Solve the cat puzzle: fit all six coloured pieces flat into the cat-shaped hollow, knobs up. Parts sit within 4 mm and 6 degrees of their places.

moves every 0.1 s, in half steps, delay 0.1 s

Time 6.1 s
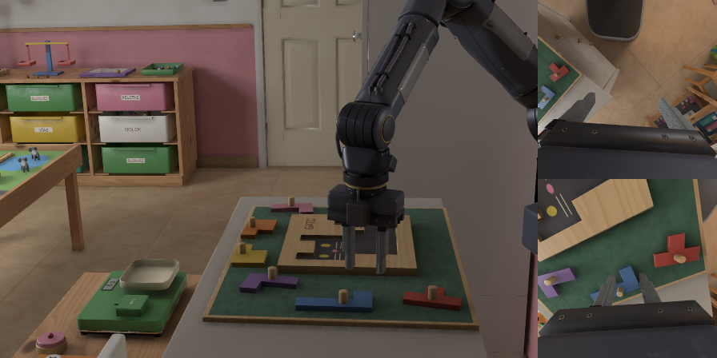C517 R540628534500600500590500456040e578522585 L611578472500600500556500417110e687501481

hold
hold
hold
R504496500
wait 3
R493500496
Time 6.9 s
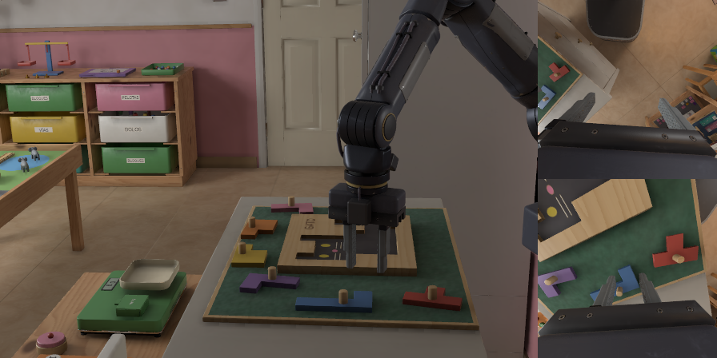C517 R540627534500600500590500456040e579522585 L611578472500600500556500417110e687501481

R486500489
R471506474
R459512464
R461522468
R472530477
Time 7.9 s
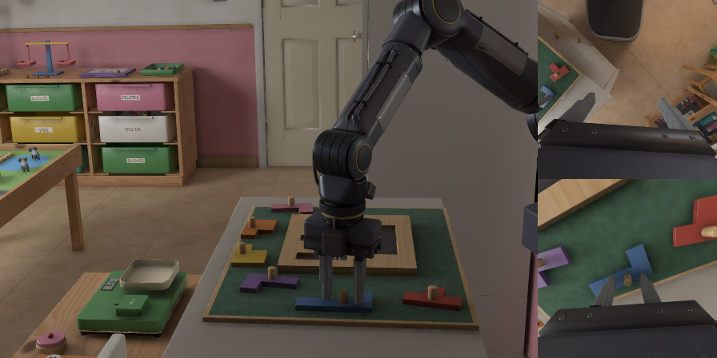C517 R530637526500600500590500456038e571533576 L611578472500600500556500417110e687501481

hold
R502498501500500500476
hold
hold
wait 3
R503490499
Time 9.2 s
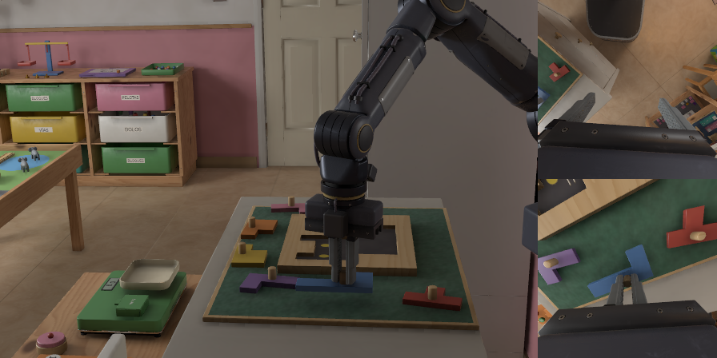C517 R532626530500600500590500456013e576526582 L611578472500600500556500417110e687501481

R535472596
R542488612
R545500619
R546502617
R541504607
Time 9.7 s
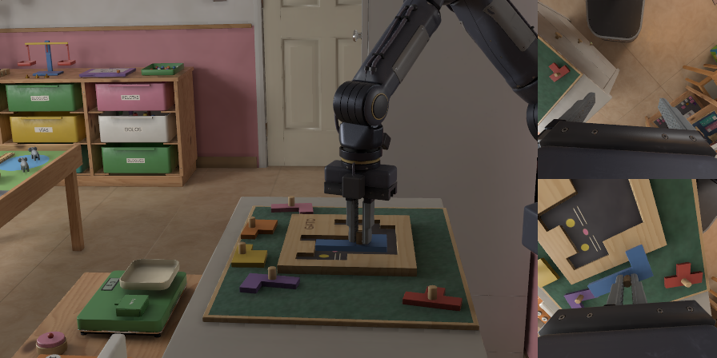C517 R544623562500600499590500456013e587514600 L611578472500600500556500417110e687501481

R537506595
R527508565
R517506537
R506506516
R503506507
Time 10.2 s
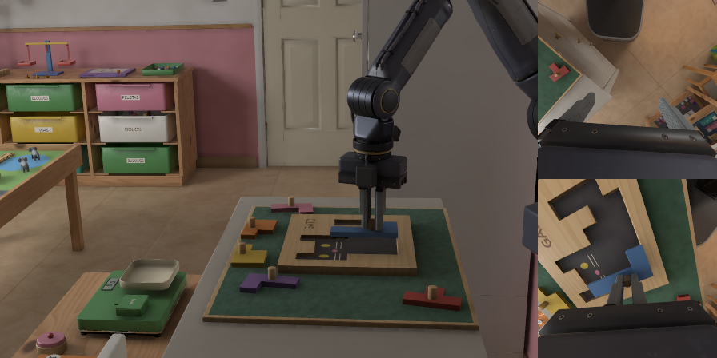C517 R548625574500600500590500456013e593511608 L611578472500600500556500417110e687501481

R502504501
hold
hold
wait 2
R502504501
R502512501500498500500
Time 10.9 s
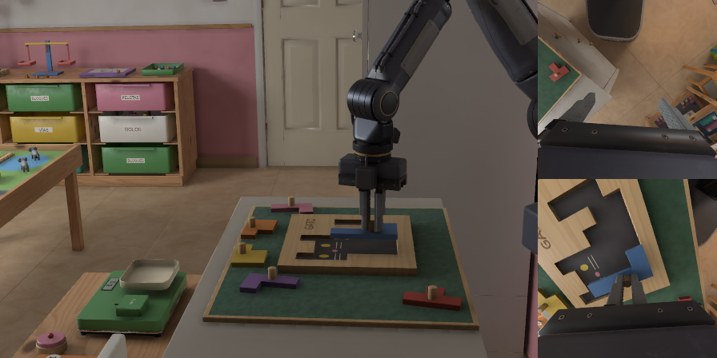C517 R548626575500600500590500456013e592512608 L611578472500600500556500417110e687501481

R503520502
R502524501e481514500
R503524499
R503522499
R503518499
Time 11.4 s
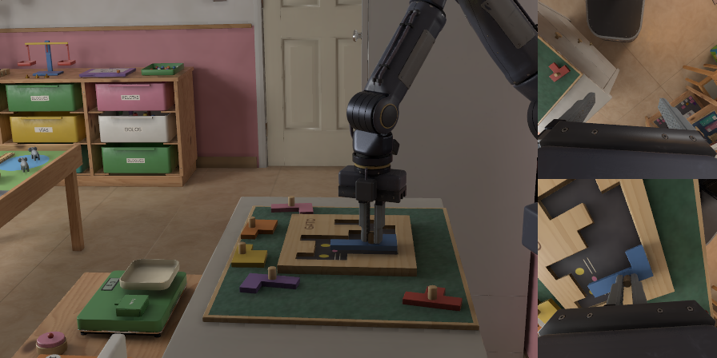C517 R548633575500600500590500457013e588514607 L611578472500600500556500417110e687501481

R503512499
R503508499
R503504499
hold
R503500499500502500500
hold
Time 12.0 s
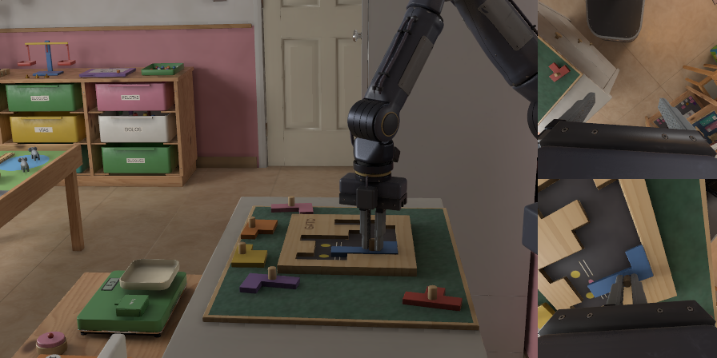C517 R548635574500600500590500456013e587515606 L611578472500600500556500417110e687501481

hold
R503500499500500500518
hold
hold
hold
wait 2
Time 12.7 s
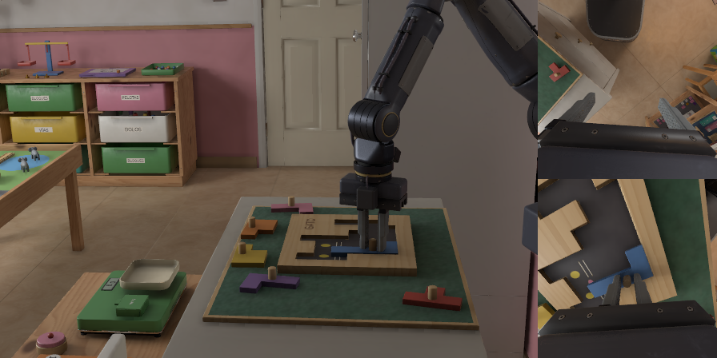C517 R548635574500600500590500456031e586515606 L611578472500600500556500417110e687501481

hold
R502490501
R501480498
R504464493
R507454485
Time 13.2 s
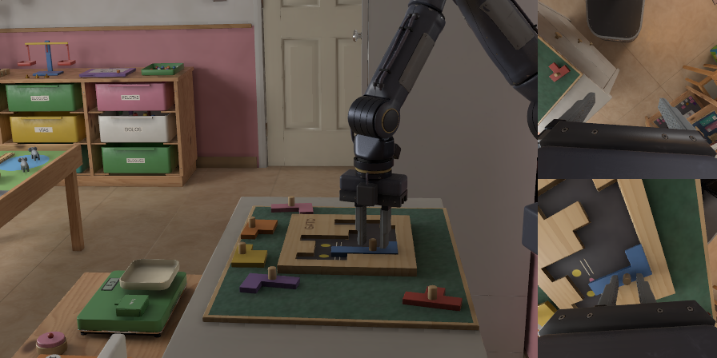C517 R549630573500600500590500456031e589514607 L611578472500600500556500417110e687501481

R517462463
R523478439
R531490415
R536498404
R541500396
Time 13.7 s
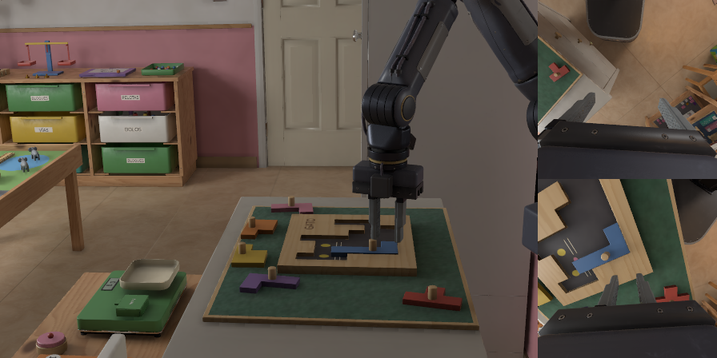C517 R556626553500600500590500456031e590512600 L611578472500600500556500417110e687501481

R540498397
R538498401
R537498405
R531500425
R522500447
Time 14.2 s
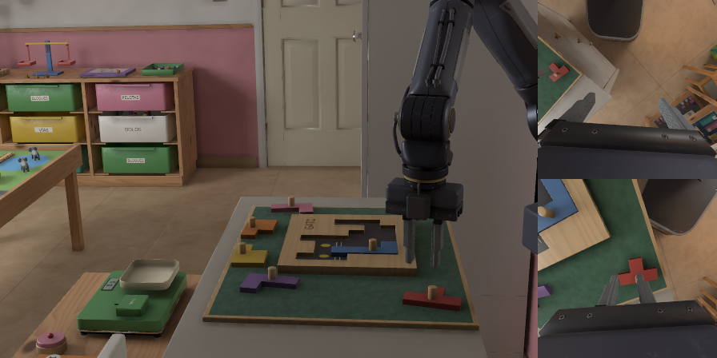C517 R565626530500600500590500456031e587514584 L611578472500600500556500417110e687501481

R511504472
R505510489
R501514498
R501516503
R501510503
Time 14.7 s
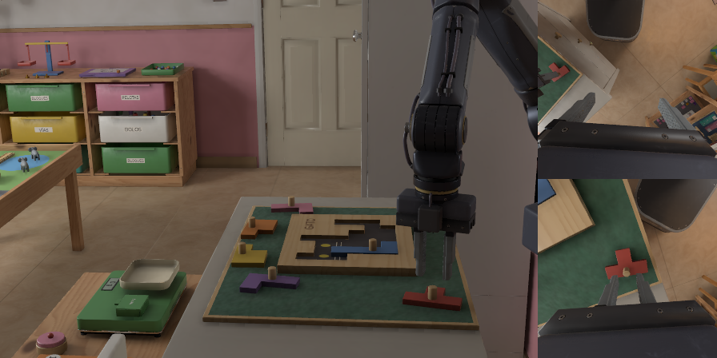C517 R566629527500600500590500456031e586516580 L611578472500600500556500417110e687501481

hold
hold
R502500501
R502504501
R502512501
R502520501
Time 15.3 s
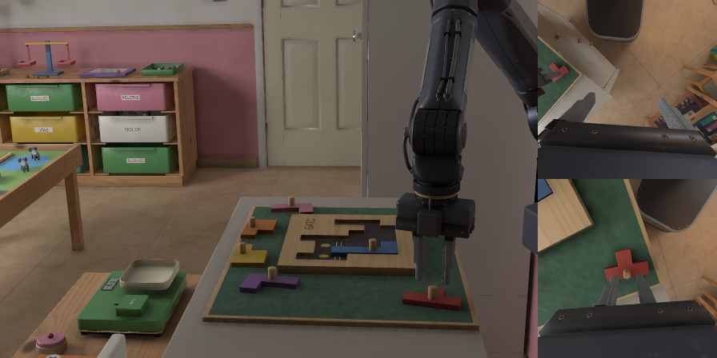C517 R566631527500600500590500456031e585517579 L611578472500600500556500417110e687501481

R501526503
R501528503500500500488
R501520503
R501510503
R502502501
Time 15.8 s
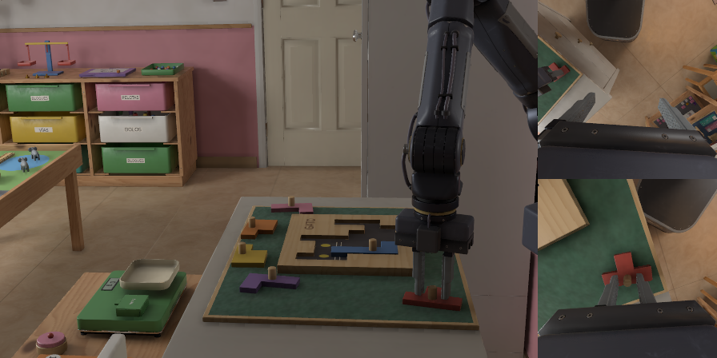C517 R565637527500600500590500456019e583519577 L611578472500600500556500417110e687501481

hold
R502498501500500500482
hold
hold
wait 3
R500492500
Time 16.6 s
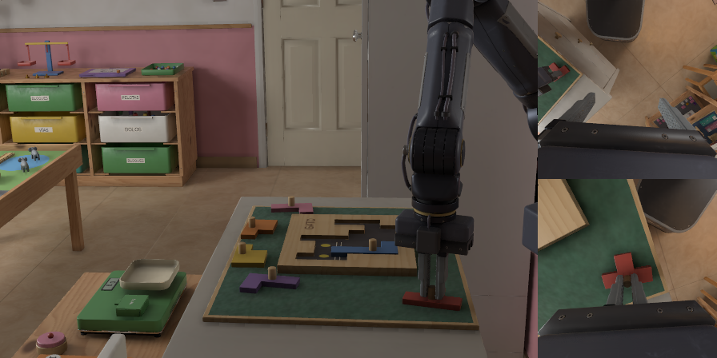C517 R566637527500600500590500456013e583519577 L611578472500600500556500417110e687501481

R500480500
R497460505
R491444513500498500500
R475442531500496500500
R456452550500492500500
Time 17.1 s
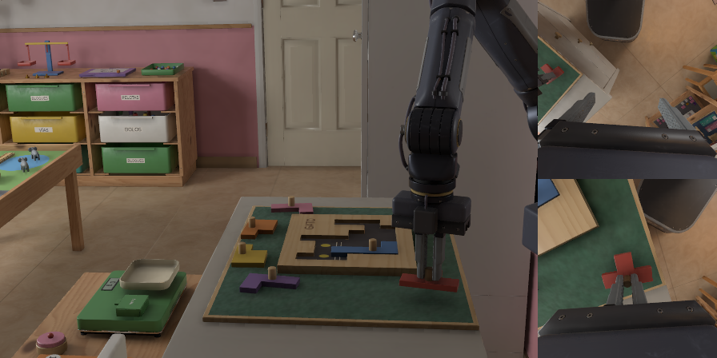C517 R563626530500600500591500457013e586515584 L611578472500600500556500417110e687501481

R438472567500490500500e495498556
R428488579500488500500e487508553
R425498583500488500500e487512546
R423500583501488503500e487514542
R424502582502488501500
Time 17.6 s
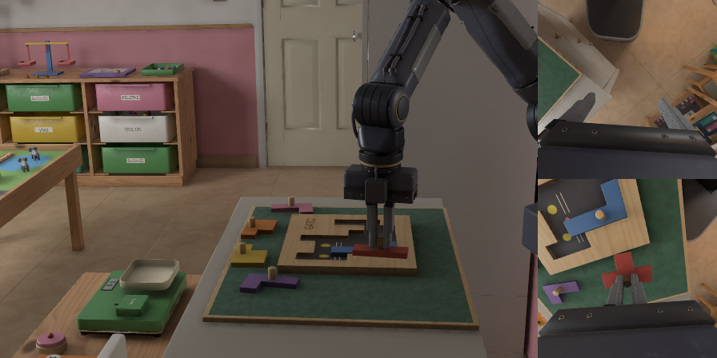C517 R541623553500600500595500468013e584516598 L611578472500600500556500417110e687501481

R426504581500488500500
R432506575500488500500
R442506565501490503500
R460506543501494503500
R477506525
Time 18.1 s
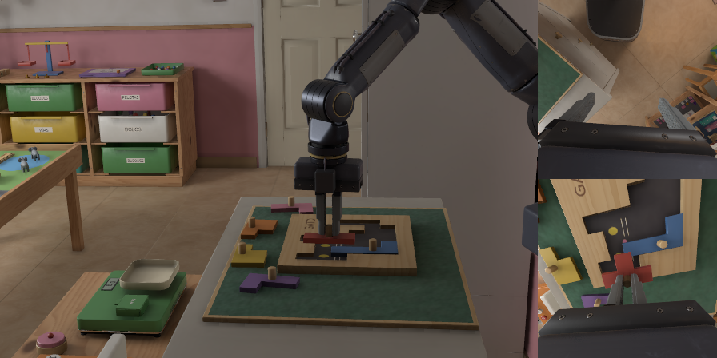C517 R526625569500600500597500476013e580521605 L611578472500600500556500417110e687501481

R491504511500498500500
R500504504
R503502499
hold
hold
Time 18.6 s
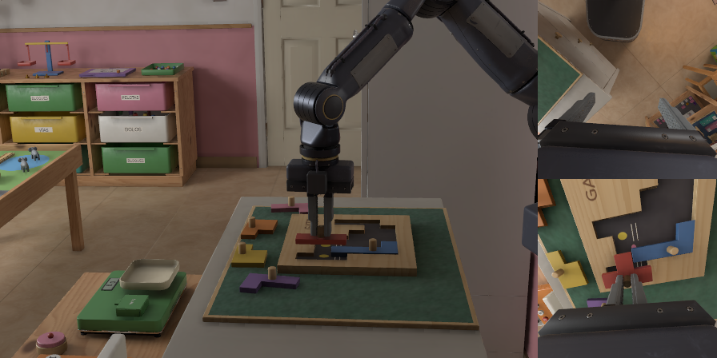C517 R525626570500600500597500477013e579522605 L611578472500600500556500417110e687501481

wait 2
R503504499
R503512499
R502520501
R502524501
R502524501
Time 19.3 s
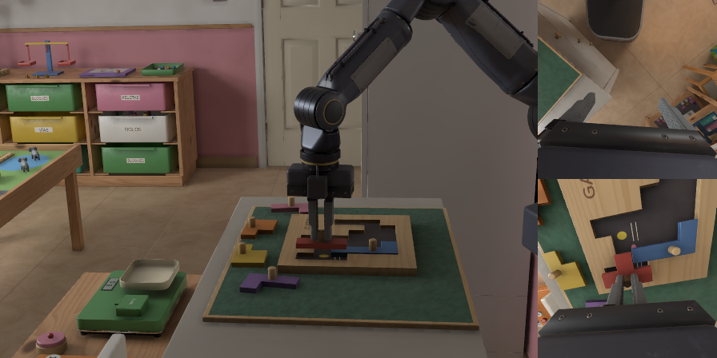C517 R525629570500600500597500477013e577524605 L611578472500600500556500417110e687501481

R503520499
R503516499
R502512501
R502508501
hold
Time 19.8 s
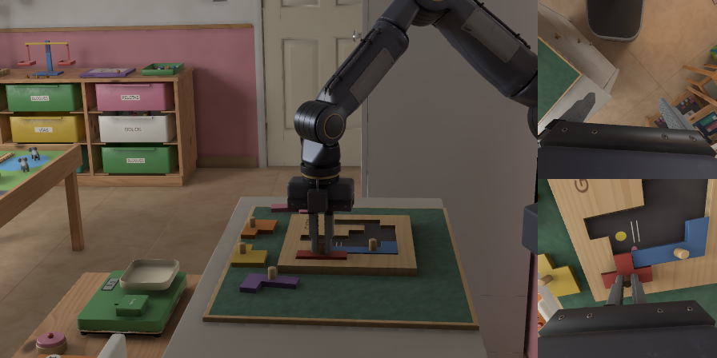C517 R525635570500600500597500477013e575526604 L611578472500600500556500417110e687501481

R503500499
hold
hold
R501500498500500500517
hold
hold
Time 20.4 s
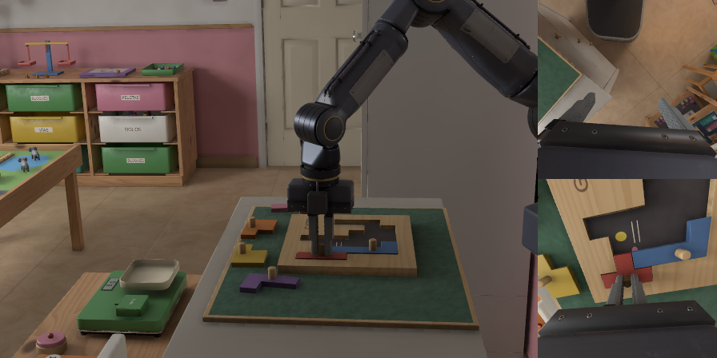C517 R525635570500600500597500477013e575526604 L611578472500600500556500417110e687501481

hold
hold
R502498501
hold
hold
R503494499
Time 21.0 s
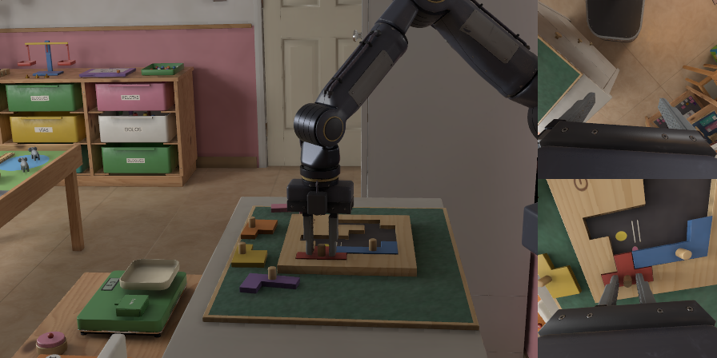C517 R525635570500600500597500477030e575526604 L611578472500600500556500417110e687501481

R503486499
R499472502
R493458503500502500500
R476456508500504500500
R454472513500508500500
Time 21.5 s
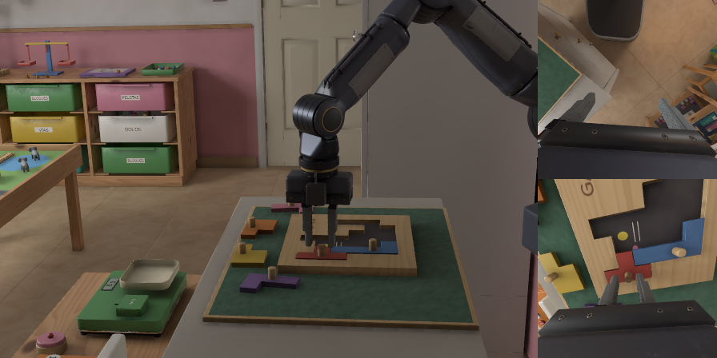C517 R524628570500600500597500476030e577524605 L611578472500600500556500417110e687501481

R429488521500510500500
R411496528500512500500
R405498529500514500500
R405498529501514503500
R417498525501512503500
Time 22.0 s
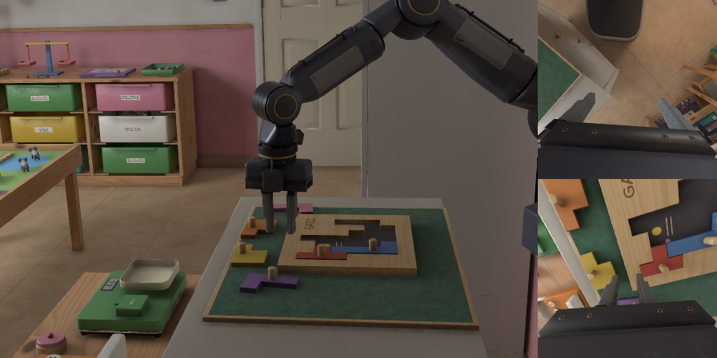C517 R499626577501600500594500465030e567537602 L611578472500600500556500417110e687501481

R437498521499510502500
R461500513500506500500
R482506505
R496510500501502503500
R500514500
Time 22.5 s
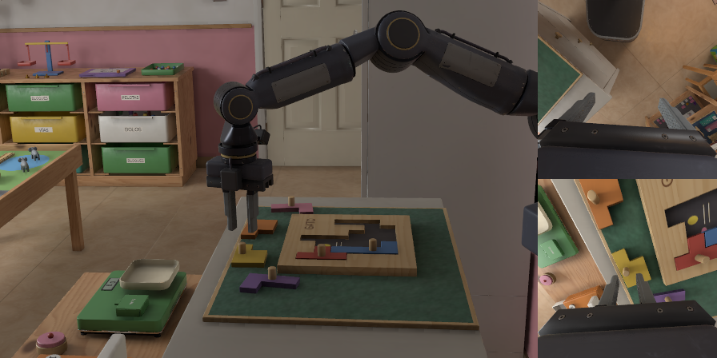C517 R489627580501600500592499461030e562546600 L611578472500600500556500417110e687501481

R503512499
hold
hold
hold
hold
R502500501
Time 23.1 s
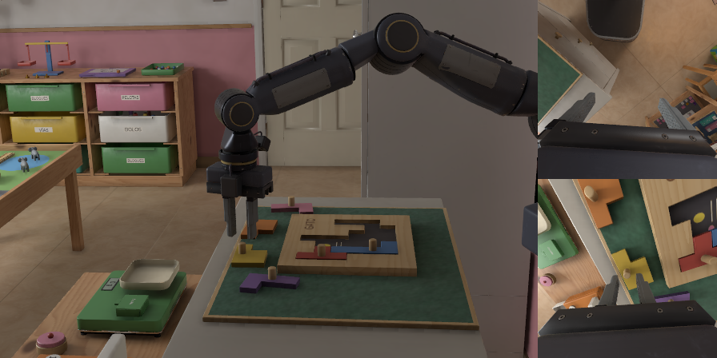C517 R489629580500600500592500460030e562547600 L611578472500600500556500417110e687501481

R502502501
R503512499
R503520499
R502526501
R502524501500500500488
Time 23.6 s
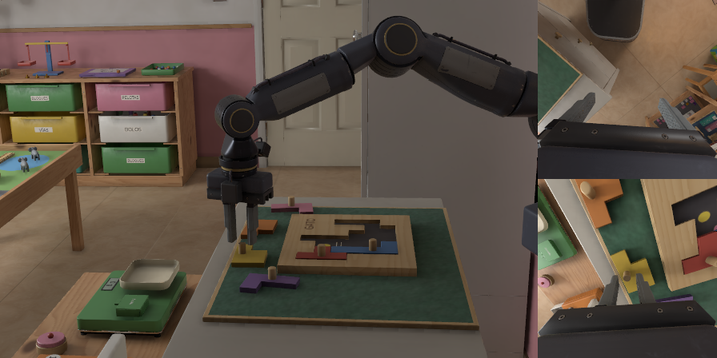C517 R489634580500600500592500460030e561549600 L611578472500600500556500417110e687501481

R502518501
R502508501
R502502501
hold
R503498499500500500482
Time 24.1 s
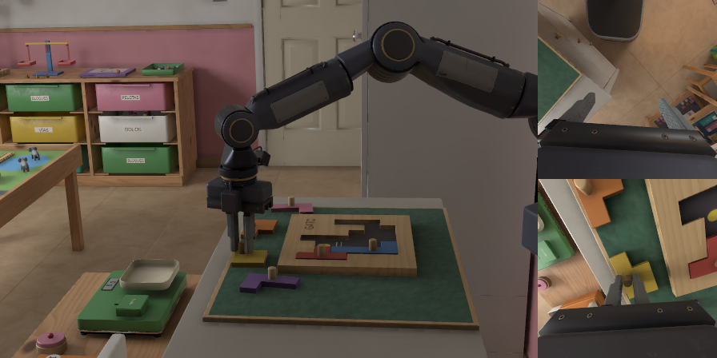C517 R489637581500600500592500460018e560550600 L611578472500600500556500417110e687501481

hold
hold
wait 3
R503490499
R504480500
R509458501500504500500
